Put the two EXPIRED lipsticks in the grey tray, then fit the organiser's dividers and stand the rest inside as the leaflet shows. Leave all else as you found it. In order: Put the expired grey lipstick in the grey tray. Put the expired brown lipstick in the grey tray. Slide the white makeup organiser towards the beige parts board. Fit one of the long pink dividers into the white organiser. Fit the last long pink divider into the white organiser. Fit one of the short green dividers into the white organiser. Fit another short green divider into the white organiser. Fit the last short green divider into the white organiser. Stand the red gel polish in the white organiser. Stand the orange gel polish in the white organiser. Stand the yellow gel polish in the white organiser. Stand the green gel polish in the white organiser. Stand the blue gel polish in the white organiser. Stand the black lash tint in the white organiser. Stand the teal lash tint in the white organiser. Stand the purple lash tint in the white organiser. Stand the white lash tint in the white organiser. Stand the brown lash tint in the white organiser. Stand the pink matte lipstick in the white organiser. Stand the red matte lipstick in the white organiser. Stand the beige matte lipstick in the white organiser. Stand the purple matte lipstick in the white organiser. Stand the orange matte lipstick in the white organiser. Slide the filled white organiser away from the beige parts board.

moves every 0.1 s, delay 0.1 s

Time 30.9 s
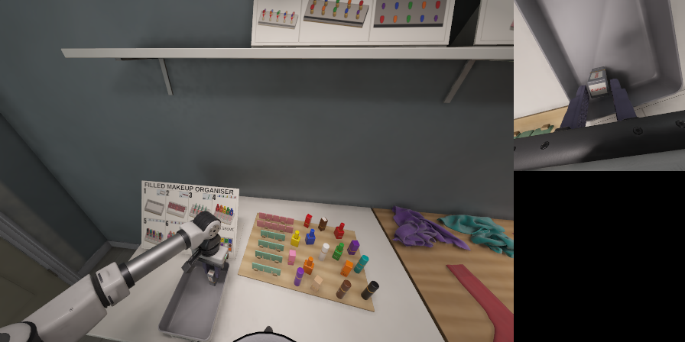C535 R461663323496599487405500530031e412589258

R500499500
R500493500
R500485500
R500476500
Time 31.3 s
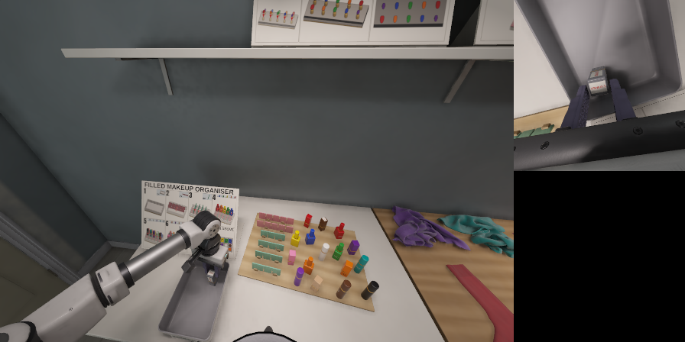C535 R461662323496599487405500530031e412588258

R502469501
R512465505501498500500
R525464511501496499500
R537475518501494499500
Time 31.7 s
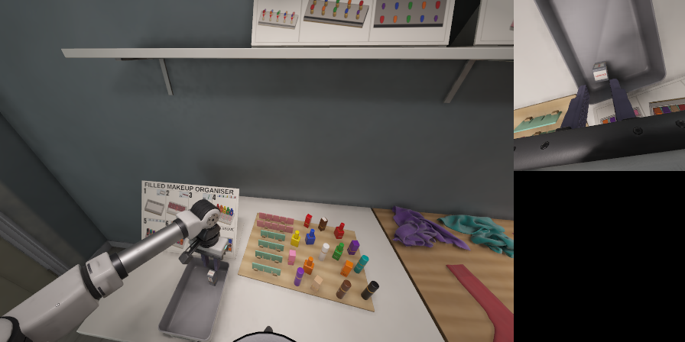C535 R463649324496599488404500529031e412581259

R546489523501494500500e512500548
R550498524501494500500e516506552
R551500524502493499500
R550500525502493499500
